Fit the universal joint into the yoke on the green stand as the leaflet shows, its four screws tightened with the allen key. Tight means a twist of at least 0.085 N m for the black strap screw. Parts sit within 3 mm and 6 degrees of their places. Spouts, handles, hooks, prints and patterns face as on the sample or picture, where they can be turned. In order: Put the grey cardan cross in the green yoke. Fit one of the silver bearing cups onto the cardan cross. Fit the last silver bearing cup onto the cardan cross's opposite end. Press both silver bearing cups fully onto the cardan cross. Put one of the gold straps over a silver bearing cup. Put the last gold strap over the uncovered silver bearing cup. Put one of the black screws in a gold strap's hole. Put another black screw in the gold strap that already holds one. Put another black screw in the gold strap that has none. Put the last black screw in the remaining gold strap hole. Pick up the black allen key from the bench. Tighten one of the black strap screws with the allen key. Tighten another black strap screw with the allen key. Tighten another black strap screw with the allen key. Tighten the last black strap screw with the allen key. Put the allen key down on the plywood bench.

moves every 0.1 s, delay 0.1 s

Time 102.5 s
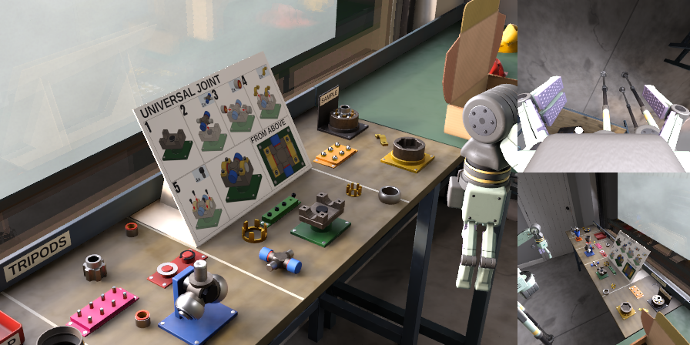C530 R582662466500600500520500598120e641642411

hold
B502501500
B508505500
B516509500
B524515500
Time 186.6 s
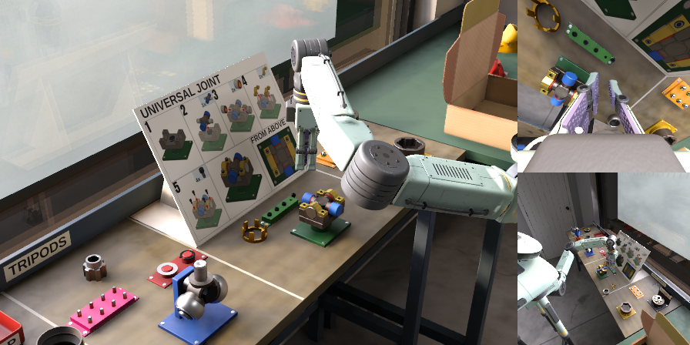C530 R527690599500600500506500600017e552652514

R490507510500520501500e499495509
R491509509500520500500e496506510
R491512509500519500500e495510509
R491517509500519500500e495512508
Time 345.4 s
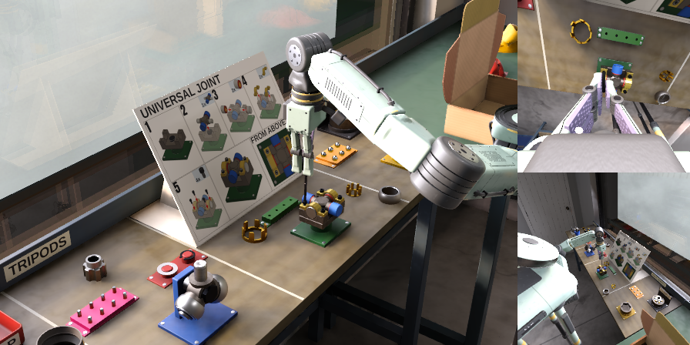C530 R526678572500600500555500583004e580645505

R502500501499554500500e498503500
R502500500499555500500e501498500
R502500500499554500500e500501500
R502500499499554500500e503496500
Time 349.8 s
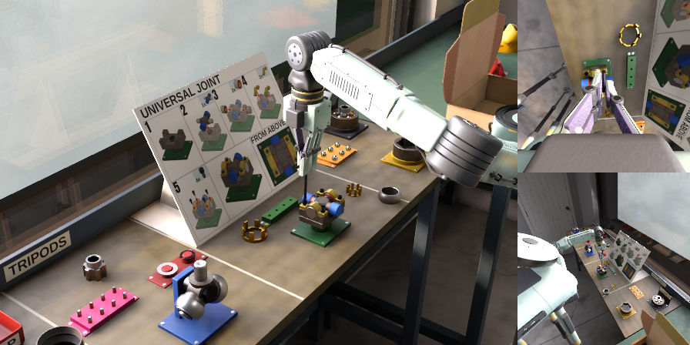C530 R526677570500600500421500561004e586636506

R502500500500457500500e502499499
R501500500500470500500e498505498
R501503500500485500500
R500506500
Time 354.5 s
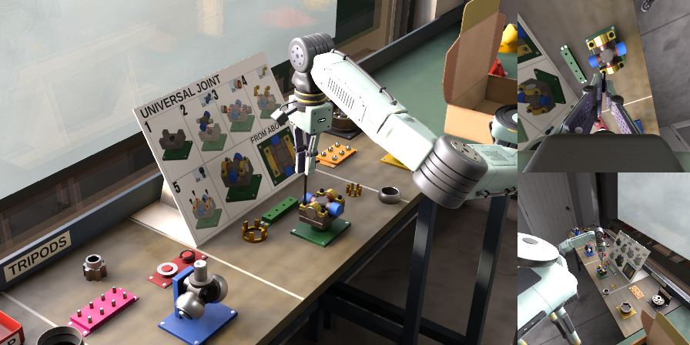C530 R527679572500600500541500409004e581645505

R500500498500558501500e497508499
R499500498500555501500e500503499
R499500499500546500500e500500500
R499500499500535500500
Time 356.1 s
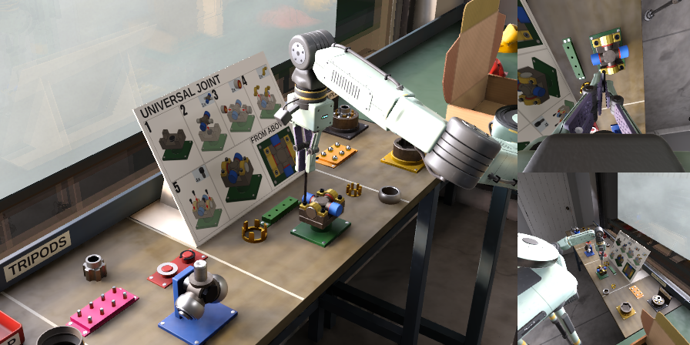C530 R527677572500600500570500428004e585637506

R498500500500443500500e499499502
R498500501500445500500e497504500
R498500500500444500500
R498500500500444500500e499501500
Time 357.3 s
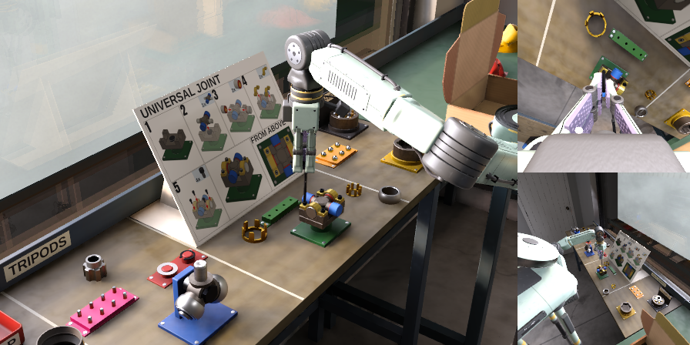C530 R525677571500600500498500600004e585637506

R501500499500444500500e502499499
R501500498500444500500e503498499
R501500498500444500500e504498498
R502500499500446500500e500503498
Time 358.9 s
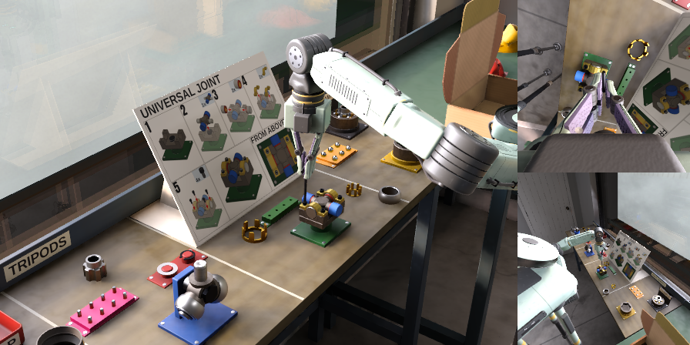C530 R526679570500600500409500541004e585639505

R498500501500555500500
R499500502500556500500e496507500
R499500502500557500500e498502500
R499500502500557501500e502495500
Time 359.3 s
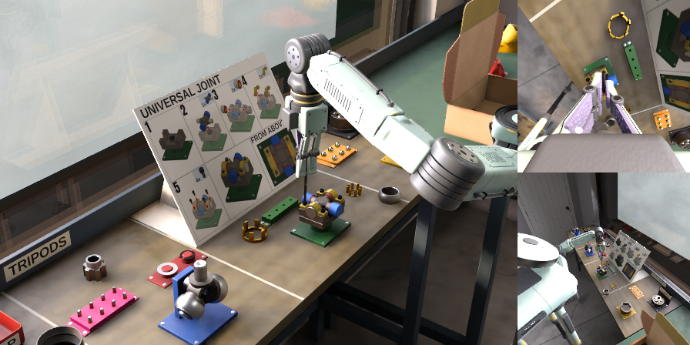C530 R525679571500600500463500593004e580646505

R500500502500557500500e499501500
R500500502500557500500e501497501
R500500502500557500500e499502500
R501500502500556501500e500500500
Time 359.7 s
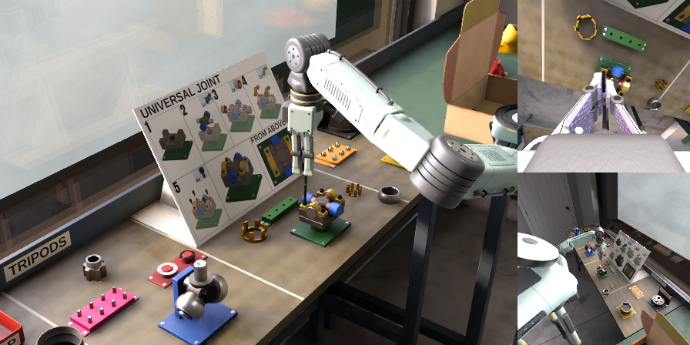C530 R525679572500600500541500591004e580645505

R501500502500556501500e500502499
R501500501500556500500e502499499
R501500501500556500500e501501499
R502500500500557500500e502499499
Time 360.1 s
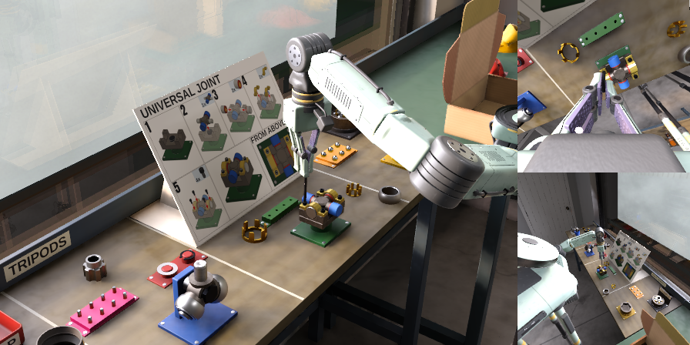C530 R526679572500600500594500534004e580645505

R502500500500556501500e501500499
R502500500500557500500e503498498
R502500499500557500500e501500499
R501500499500556500500e502499499
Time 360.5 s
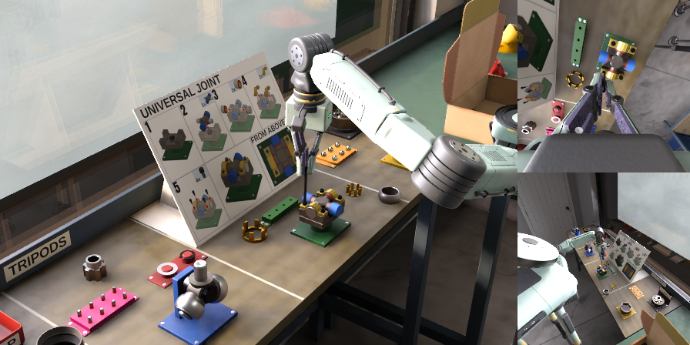C530 R527679572500600500590500457004e581645505

R501500498500557500500e501502498
R501500498500557500500e502499499
R501500498500557501500e501502498
R500500498500556501500e502499499
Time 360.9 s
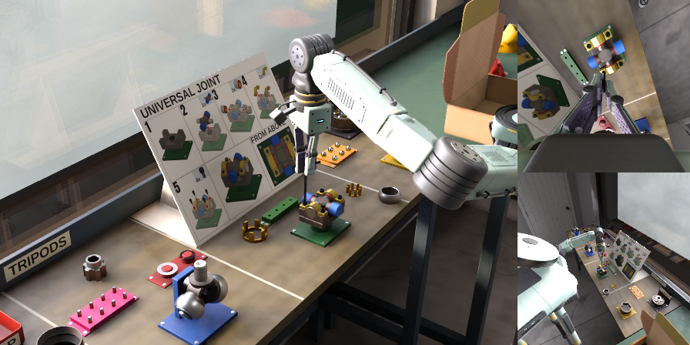C530 R527679572500600500533500405004e581645504

R500500498500557500500e501501499
R499500498500555500500e497506500
R499500499500546501500
R499500499500535501500
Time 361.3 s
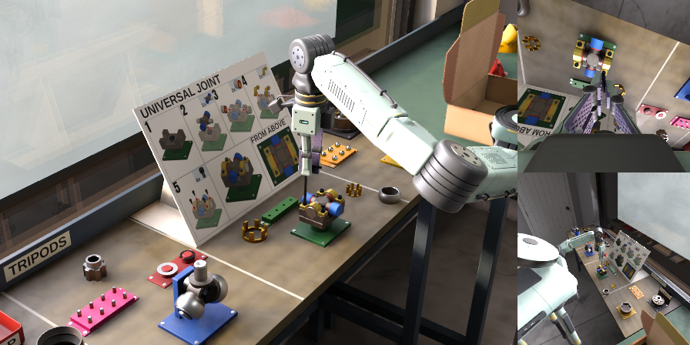C530 R527679571500600500457500410004e581647504

R499497500500515500500
R500495500500496500500e501493502
R500495501500476501500e506486501
R501498501500462501500e509483500
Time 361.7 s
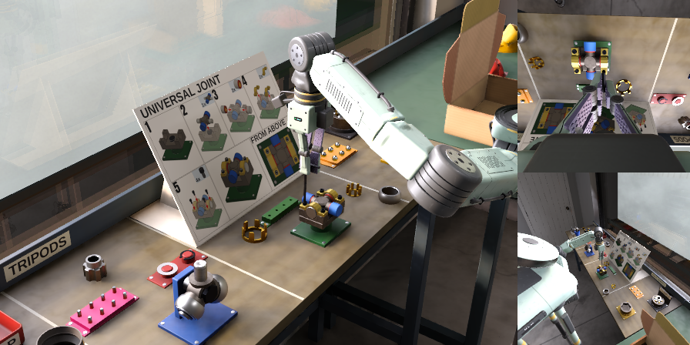C530 R527678571500600500445500417004e579649504

R501500502500452500500
R500500502500447500500e510480502
R500500502501444500500
R500499502501444500500
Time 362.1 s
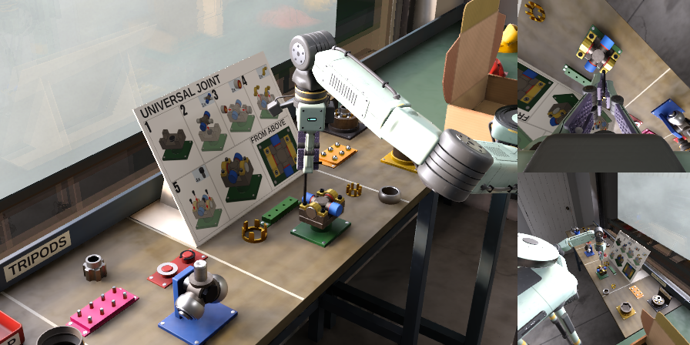C530 R527677571500600500510500400004e583642505

R499500501501443500500
R499500501500444500500e502493502
R498500501500445500500
R498500501500443500500e498500502
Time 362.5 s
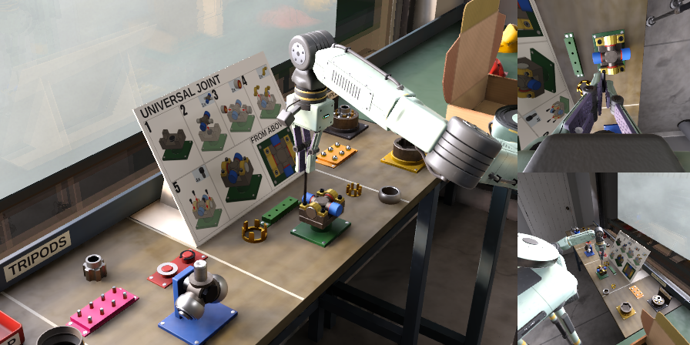C530 R527677572500600500577500437004e586637506

R498500500500443500500e497503501
R498500501501444500500e498502500
R498499500500443500500e499499501
R499500500500444500500e500498501
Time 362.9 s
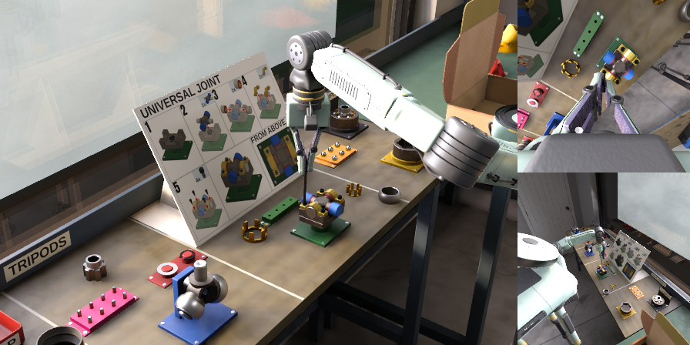C530 R526677572500600500599500512004e585637506

R498500499500445500500e498503500
R498500499500444500500
R499500498500443500500e500501500
R500500498500443500500e501500499
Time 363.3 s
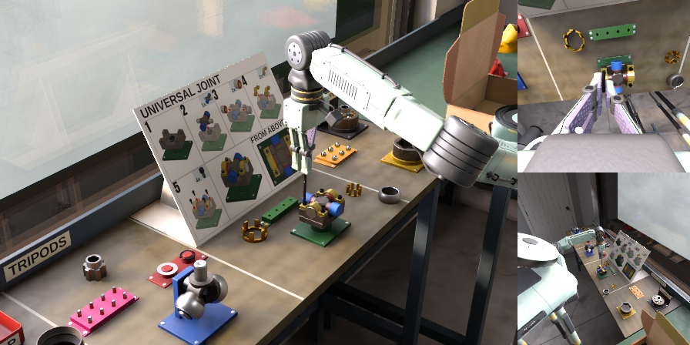C530 R525677572500600500562500579004e585636507

R499500498501443500500e499505498
R499500498500443500500e501499499
R500500498500444500500e501500499
R501500498500444500500e500502498
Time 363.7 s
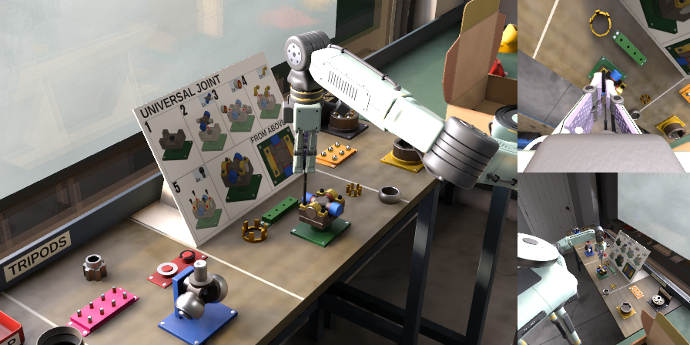C530 R525677571500600500487500599004e585637506

R501500498500444500500e502501498
R501500499500444500500e504496500
R502500499500443500500e503499499
R502500499500447500500e502500498
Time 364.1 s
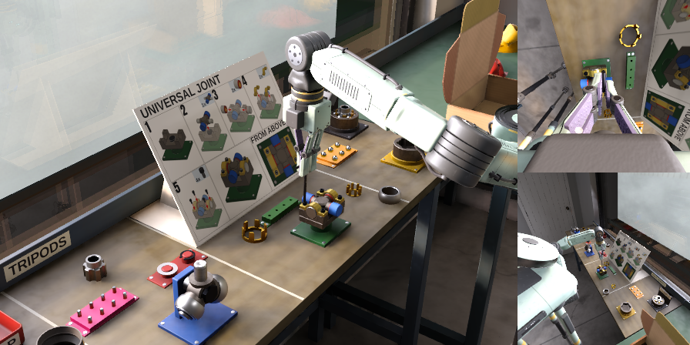C530 R526677570500600500420500560004e586636506

R501500499500457500500
R501500500500470500500e501499499
R501503500500484500500e497508497
R500506500e495512497
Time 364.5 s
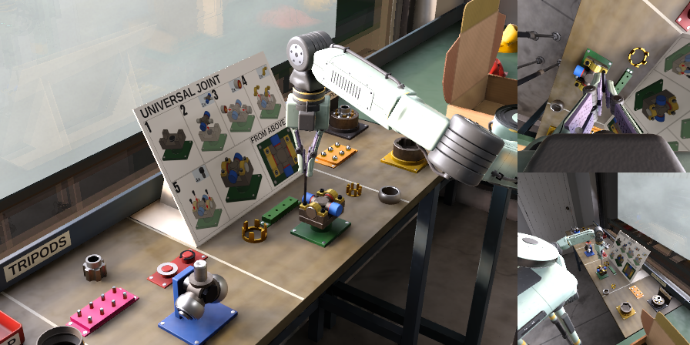C530 R526677570500600500401500510004e586635506

Re496509498
hold
hold
hold
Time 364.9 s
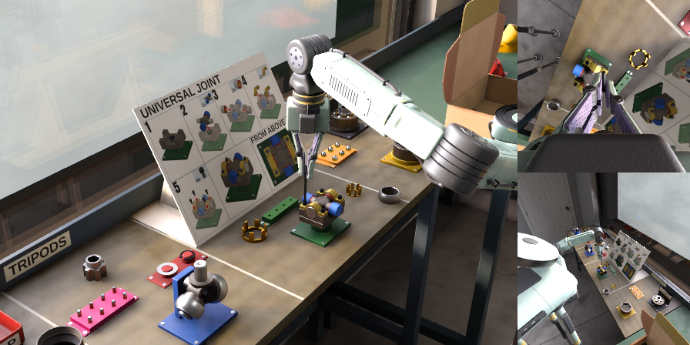C530 R526679570500600500400500508004e585639505

R499500500500518500500
R499500500500536500500
R498500501500549500500e490518499
R498500501500554500500e492514500
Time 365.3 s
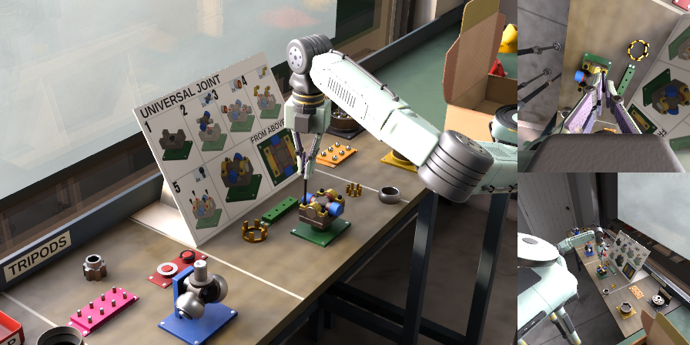C530 R526679570500600500408500539004e583642504

R498500502500557500500e496505501
R499500502500556500500e498502501
R499500502500556500500e500498501
R499500502500557500500e498504500
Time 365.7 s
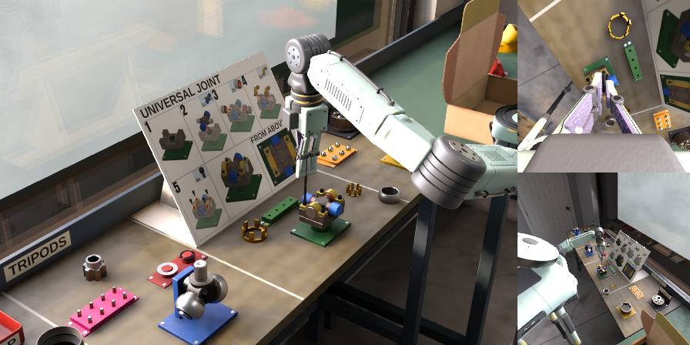C530 R526679571500600500463500593004e581645505

R500500502500557500500e500500500
R500501502500556501500e499502500
R501500502500558501500e502497500
R501500502500557500500e499501500
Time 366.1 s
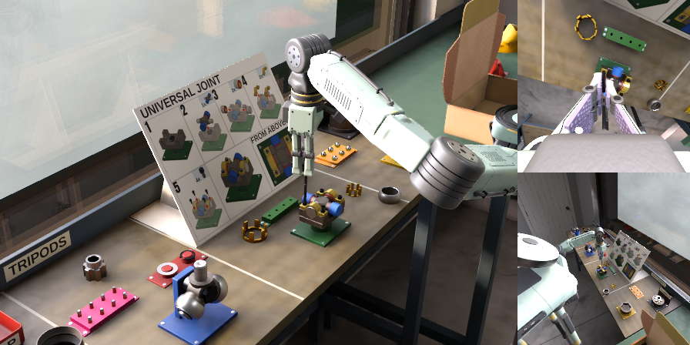C530 R526679572500600500542500591004e580646505

R501500501500556500500e501497500
R501500501500557500500e499501500
R502500501500558500500e502497500
R502500501500557500500e500501500
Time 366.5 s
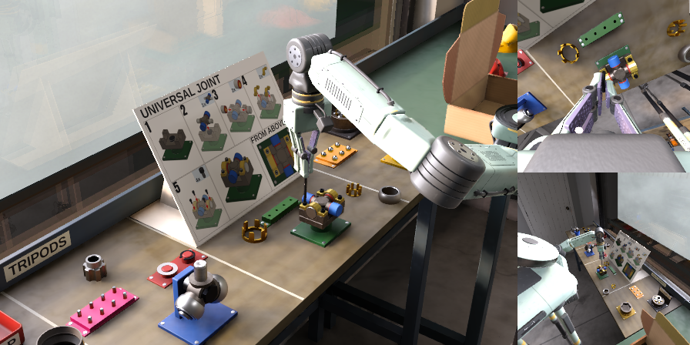C530 R526679572500600500594500534004e580645505

R502500500500557500500e503497499
R502500499500556500500e500503499
R502500499500556500500e503499498
R501500499500557500500e501502498
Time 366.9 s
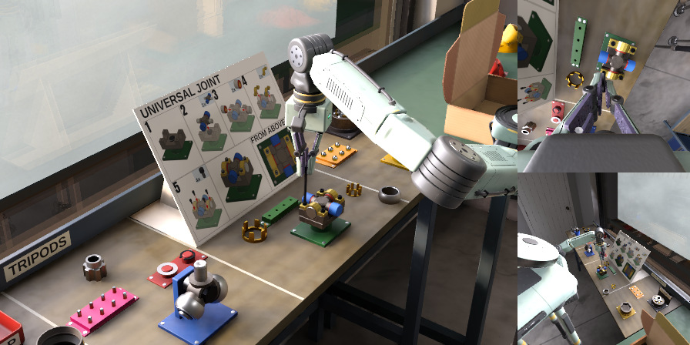C530 R527679572500600500590500456004e581645505

R501500498500558500500e503497498
R501500498500558500500e500503498
R501500498500557501500e503499498
R500500498500557501500e500503499
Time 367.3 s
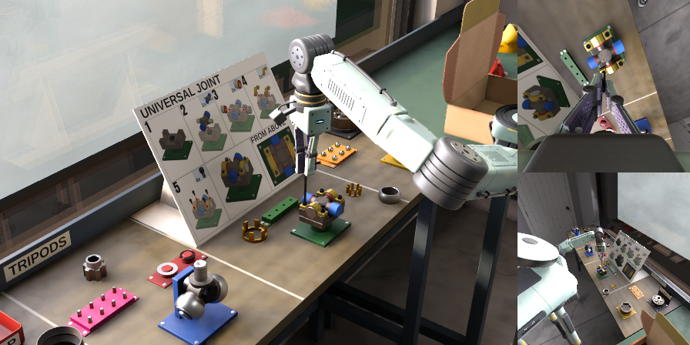C530 R527679571500600500530500405004e581645504

R499500498500556500500e501501499
R499500498500556500500e499502500
R499500499500546501500
R499500499500534501500e496508500
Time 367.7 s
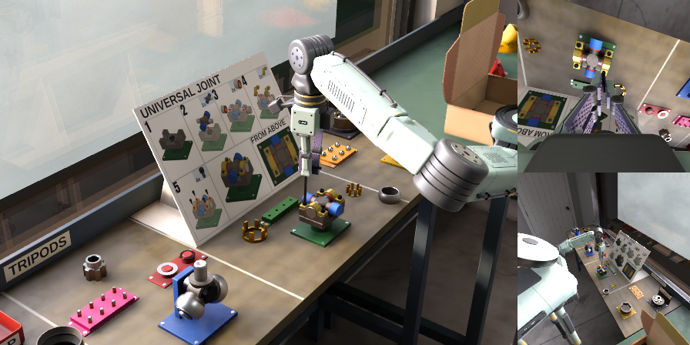C530 R527679571500600500455500411004e581646504

R499497500500515500500
R500495500500496500500
R501495501500477501500
R501498501500463501500e508485500
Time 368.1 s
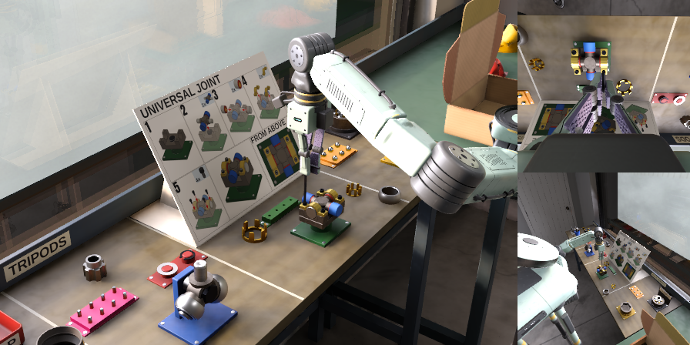C530 R527678571500600500443500418004e580647504

R500499501500452500500
R500500502500447500500
R500500502501444500500
R500500502500444500500e509481504
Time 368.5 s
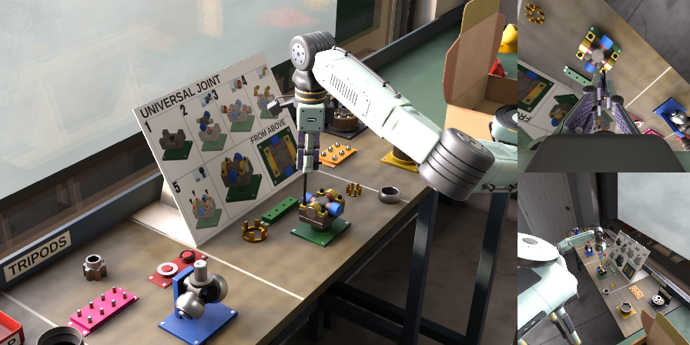C530 R527678571500600500507500400004e583641505

R499500502500444500500e504489503
R499500502500444500500
R498500501501445500500e499500501
R498499500500444500500e500500501
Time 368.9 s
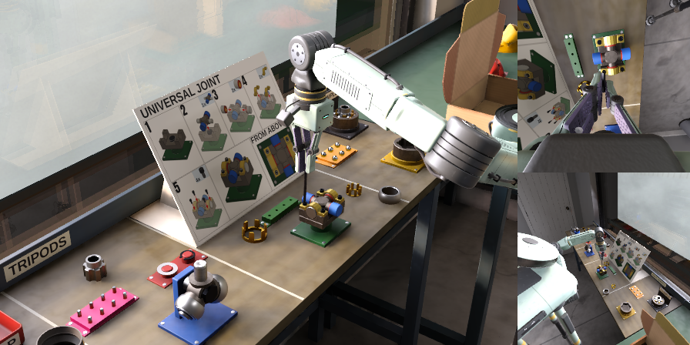C530 R527678572500600500576500435004e585636506

R498500501500443500500e497503501
R498500501500444500500e497502501
R498500500500444500500e499501500
R498500499500444500500e500500500
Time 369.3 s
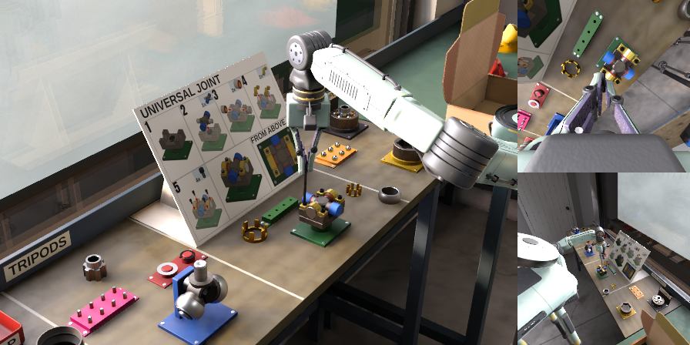C530 R526678572500600500600500509004e585637506

R499500499500443500500e501498500
R499500499500445500500e500499500
R499500499500443500500e501498500
R499500498500444500500e499503499
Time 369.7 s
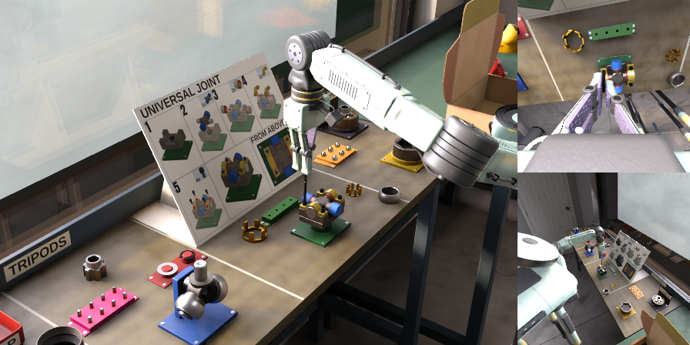C530 R526678572500600500564500577004e585636506

R499500498500443500500
R500500498500443500500e501501499
R500499498500443500500e501500499
R500500498501444500500e500504498
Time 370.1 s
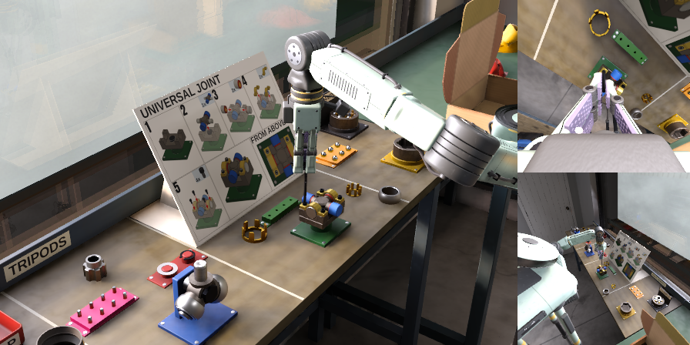C530 R525678571500600500490500599004e585636506

R501500498500443500500e502499499
R502500498500443500500e502501498
R502500499500444500500e502498499
R501500499500447500500e501501499
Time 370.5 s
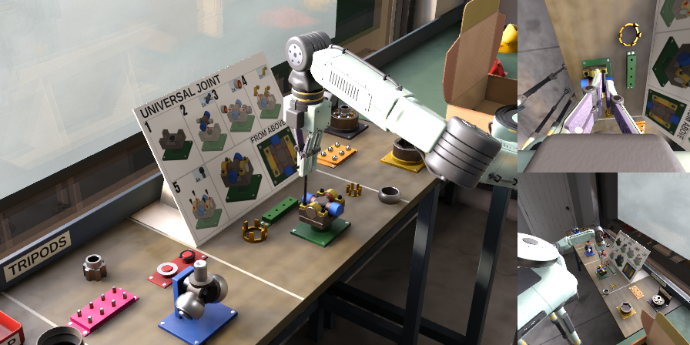C530 R526677570500600500422500562004e586636506

R501500500500457500500e499503499
R501500500500470500500
R501503500500485500500
R500505500500494500500
